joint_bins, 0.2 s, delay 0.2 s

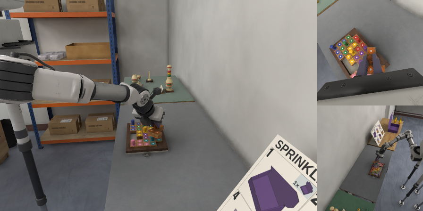R joints 74 101 -107 121 -75 32 -20, 709 3 106, 34 53 -77, 84 -55 -1, 15. Torso joints 643. Base. Camera 593 -802 507, 15 92 -36, 99 -16 -1

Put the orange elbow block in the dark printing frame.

123 118 134 128 143 155 88 0 128 128 128 128
